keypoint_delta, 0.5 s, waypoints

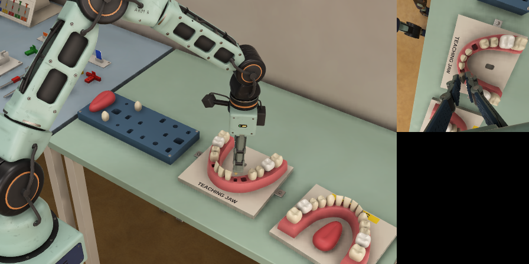R 107 896 966, -1 100 0, 6 0 100, 14. Base. Camera 1002, 1 64 77, 100 -1 0

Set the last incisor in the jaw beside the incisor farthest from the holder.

R499513500501501514500501485 B500500500
